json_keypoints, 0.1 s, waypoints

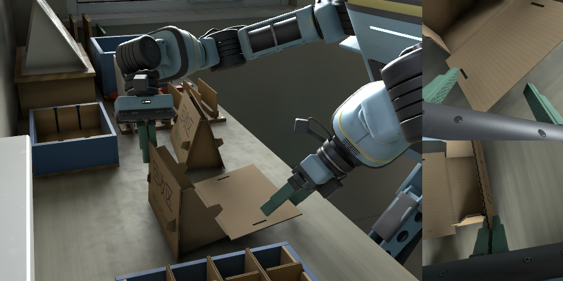R 597 -181 864, 8 50 -87, 100 -5 6, 2. L 398 -3 804, 59 -30 -75, -75 -53 -38, 106. Camera 816 655 1268, -36 -85 -40, -92 39 0
{"right": {"points": [587.9, -240.5, 967.7, 585.9, -180.4, 863.2, 608.1, -181.5, 864.5]}, "left": {"points": [326.8, 33.6, 893.7, 350.4, -36.5, 780.0, 445.8, 30.7, 828.6]}}

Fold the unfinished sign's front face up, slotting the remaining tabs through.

{"right": {"points": [587.2, -241.2, 967.1, 586.5, -181.1, 862.8, 606.8, -182.0, 864.1]}, "left": {"points": [333.4, 30.3, 893.7, 358.4, -40.2, 780.7, 452.5, 28.9, 828.9]}}
